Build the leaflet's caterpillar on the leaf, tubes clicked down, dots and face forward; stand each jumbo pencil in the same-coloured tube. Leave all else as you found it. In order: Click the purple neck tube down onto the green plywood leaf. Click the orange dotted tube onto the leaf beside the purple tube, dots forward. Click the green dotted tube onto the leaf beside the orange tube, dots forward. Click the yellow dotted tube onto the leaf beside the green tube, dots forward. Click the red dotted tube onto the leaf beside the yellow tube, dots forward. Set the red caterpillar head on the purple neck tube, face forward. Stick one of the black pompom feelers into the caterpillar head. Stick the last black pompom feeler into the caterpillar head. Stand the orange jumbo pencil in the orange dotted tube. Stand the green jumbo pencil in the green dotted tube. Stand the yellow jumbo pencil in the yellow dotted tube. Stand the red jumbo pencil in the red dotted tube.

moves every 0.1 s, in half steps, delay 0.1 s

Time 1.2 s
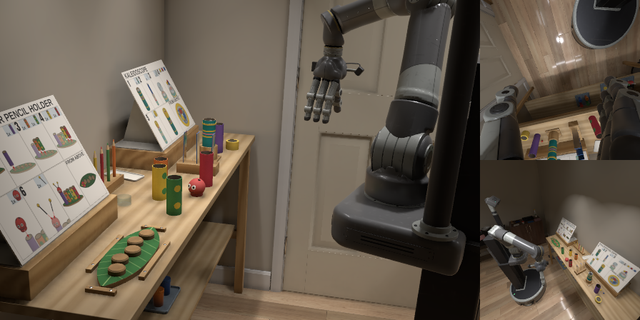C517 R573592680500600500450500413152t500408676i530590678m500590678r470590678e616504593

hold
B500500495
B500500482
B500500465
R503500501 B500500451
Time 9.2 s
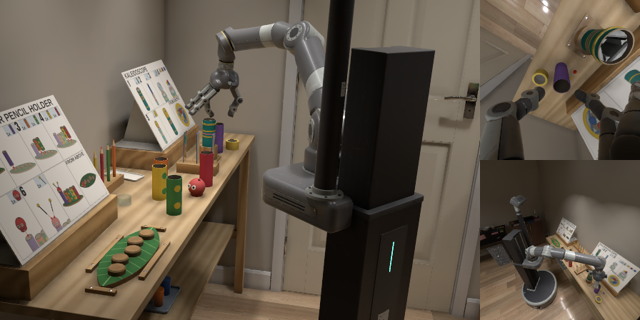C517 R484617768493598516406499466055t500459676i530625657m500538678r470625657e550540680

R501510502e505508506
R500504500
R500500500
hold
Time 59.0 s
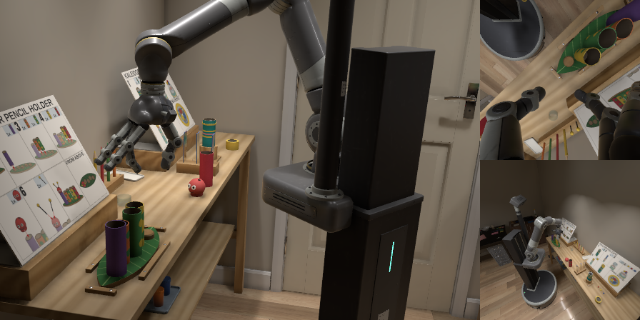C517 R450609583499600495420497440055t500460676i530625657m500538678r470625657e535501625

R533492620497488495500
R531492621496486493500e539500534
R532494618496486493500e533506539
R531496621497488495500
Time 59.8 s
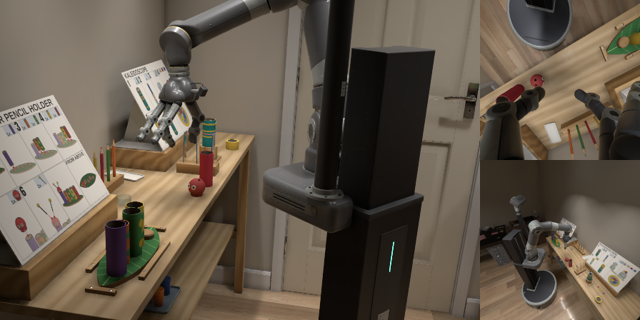C517 R463607636508599490434498425056t500460676i530625657m500538678r470625657e551503639

R534510617499490494500
R533516616499490494500
R533528607500490496500e510530551
R532540591501492497500
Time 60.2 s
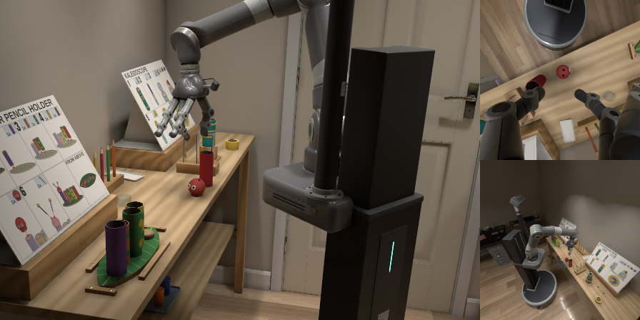C517 R471609662512599489441498420056t500460676i530625657m500538678r470625657e554508650

R524548562501494497500
R516550532
R508532512
R504510503
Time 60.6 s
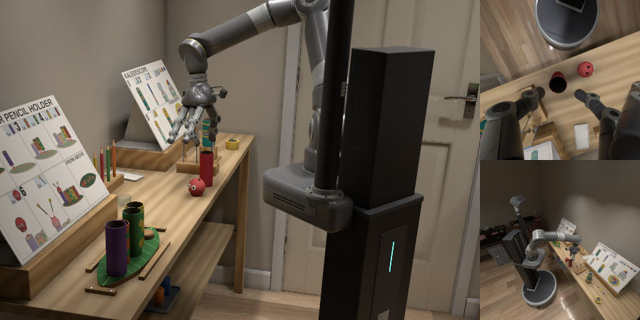C517 R476620673514598489444498417056t500460676i530625657m500538678r470625657e554513656

hold
hold
R501516497
R503530496
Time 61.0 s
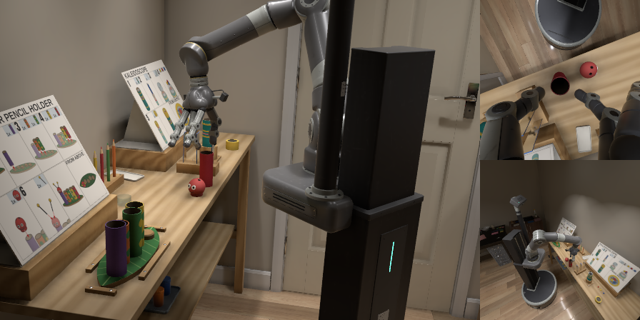C517 R476620673514599490443499418056t500460676i530625657m500538678r470625657e553513657

R503536496
R504534496t500504500m500495500
R504528496t500505500
R502520499m500495500
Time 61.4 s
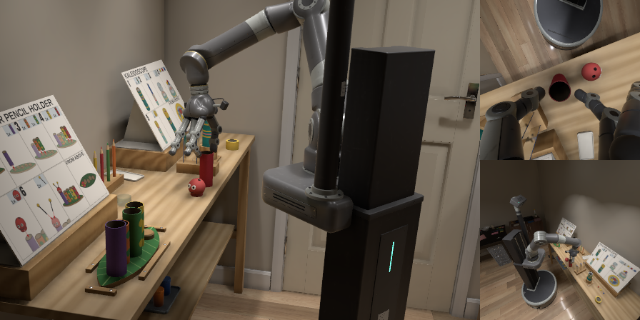C517 R477628672514598489443499418053t500461676i530625657m500537678r470625657e553515659

R502514499t500505500m500495500
R502510499t500505500m500495500
R502506499t500505500m500495500
Rt500505500m500495500
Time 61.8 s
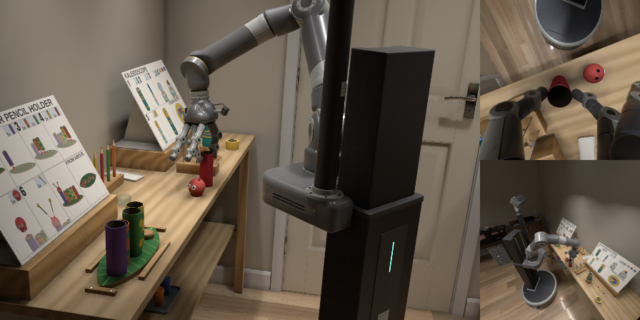C517 R477631672514598489443499418042t500466676i530625657m500531678r470625657e552516660

Rt500502500m500496499r500499501
Rt500506498i500497503m500490497r500495504
Rt500509497i500492506m500484495r500493506
Rt500510497i500491508m500483495r500493506
R500498500t500511497i500492506m500483495r500492506
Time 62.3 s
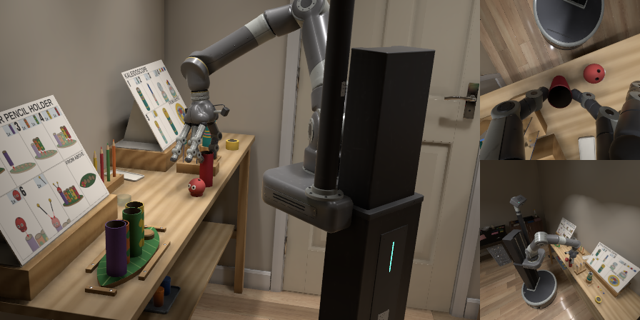C517 R477631672514599489443499418038t500468676i530620661m500529678r470620661e552516660

R500492500i500492506r500492506
R500484500i500492506r500492506
R500470500i500492505r500492505
R499458498i500492505r500492505e509488487
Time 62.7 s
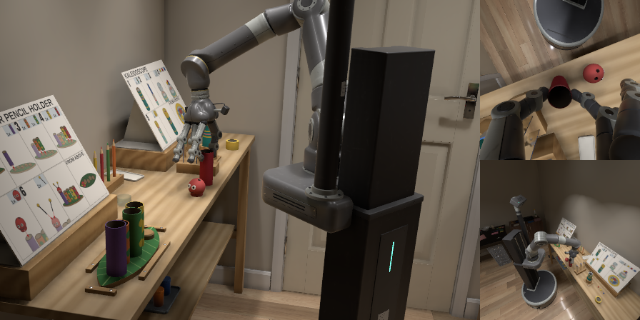C517 R477628672514599490444499417037t500468676i530611668m500529678r470611668e553514658

R496440488499504498500r500493504e511480477
R493428477499510498500i500494504r500492504e509472464
R485428447500518500500
R477438418500522500500i500496502r500494503
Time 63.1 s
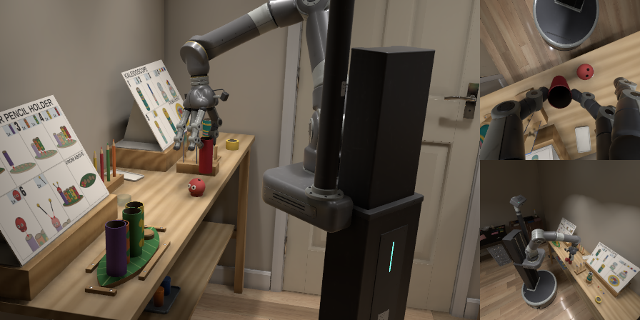C517 R476615668513599489439499421037t500468676i530603673m500529678r470602673e555508650

R473454400499524498500i500499500r500494503
R470470394499526498500
R469482393500526500500i500499500
R470488390498528501500i500497501
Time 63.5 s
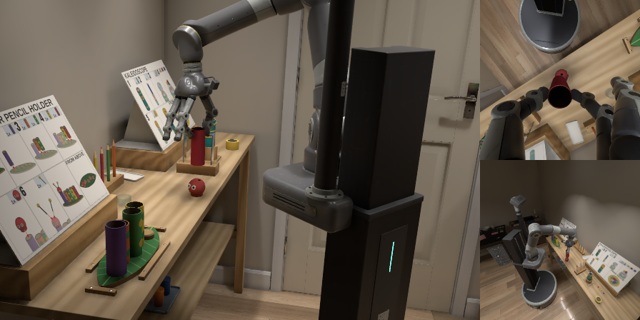C517 R470606646511599487425500434037t500468676i530601674m500529678r470595676e553502638

R469492388498530501500
R468496391498530501500i500496502e483490470
R468500391498530501500
R470504390498530501500
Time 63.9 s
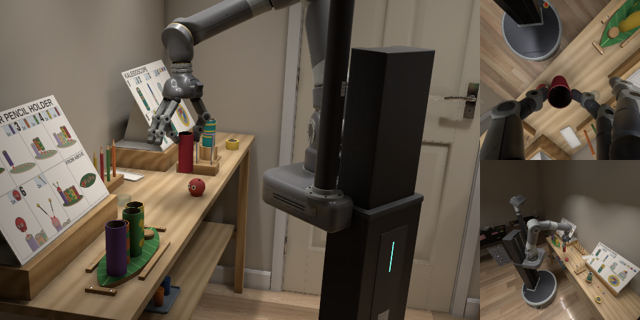C517 R463604621508599485412500453037t500468676i530597676m500529678r470595676e549499629

R469506388498530501500
R467508389498530501500
R468512391498528501500
R468518391499528503500
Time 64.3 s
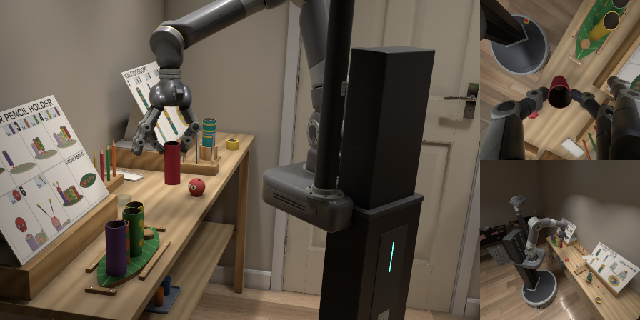C517 R456606596505599484403501474037t500468676i530595676m500529678r470595676e541499624

R468524391499526503500
R470530394497524504500
R472540407497520504500
R478550424498516501500
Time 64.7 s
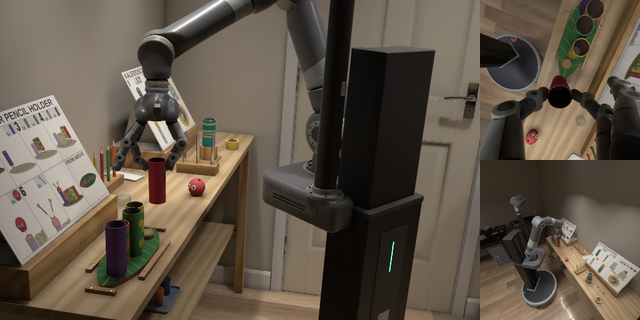C517 R450612573501599483400500493037t500468676i530595676m500529678r470595676e529502620

R485552452498510501500
R491548478499506503500
R497528495
hold
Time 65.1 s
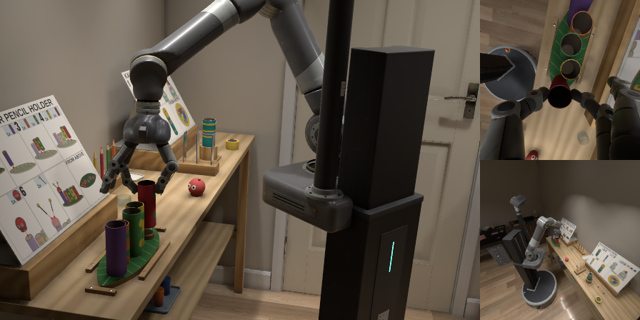C517 R447622563500599483400500501037t500468676i530595676m500529678r470595676e521506619

R500500500
hold
R500502500
R500510500
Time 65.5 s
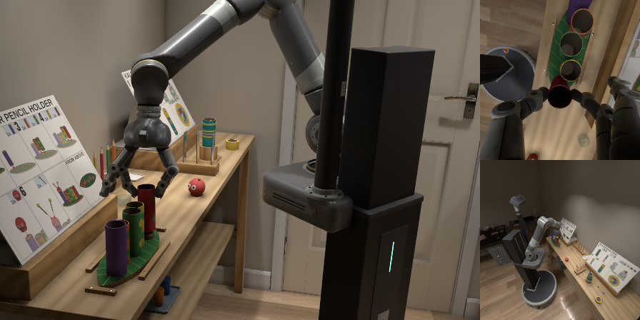C517 R447622563499599483400499501037t500468676i530595676m500529678r470595676e521505619

R501516502501502502500
R501516502
R500512500e492506506
R500510500
